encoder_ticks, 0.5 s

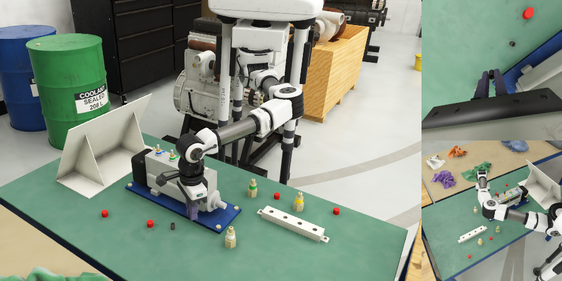R joints -34 95 99 78 84 82 3, 842 -46 104, 0 0 -100, -72 -69 0, 13. Torso joints 668. Base. Camera 1612 250 809, -83 -26 -48, -30 95 1
1661,3124,3174,2936,3002,2983,2081,13,668,0,0,2048

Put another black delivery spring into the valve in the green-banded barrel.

1630,3193,3099,3151,2951,3032,1894,0,668,0,0,2048
